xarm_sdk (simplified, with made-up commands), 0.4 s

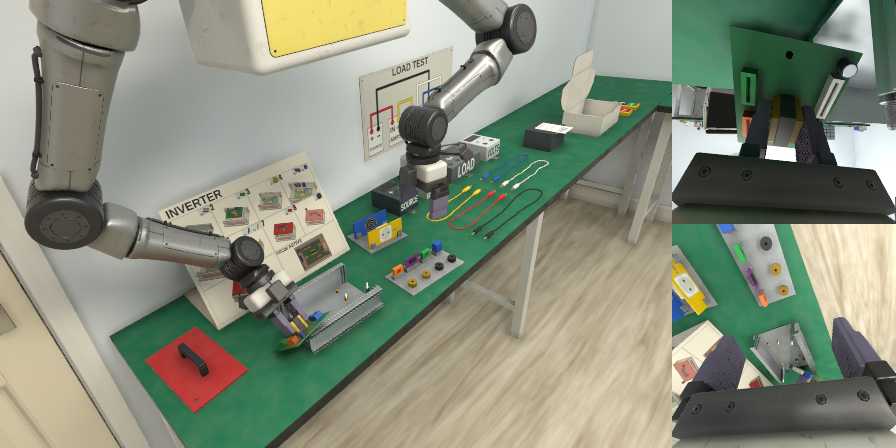R -49 -227 232, 0 0 -100, -96 27 0, 94. L 28 104 69, -65 -15 -74, 12 -99 10, 28. Base. Camera -550 444 694, 66 -55 -52, -68 -72 -10
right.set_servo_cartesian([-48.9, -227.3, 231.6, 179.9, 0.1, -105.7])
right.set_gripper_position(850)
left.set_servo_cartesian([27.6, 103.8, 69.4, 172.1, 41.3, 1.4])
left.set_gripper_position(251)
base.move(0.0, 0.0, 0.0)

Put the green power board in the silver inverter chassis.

right.set_servo_cartesian([-49.0, -227.4, 231.6, 179.9, 0.1, -105.7])
left.set_servo_cartesian([27.6, 103.8, 87.4, 172.3, 41.1, 1.6])
left.set_gripper_position(0)
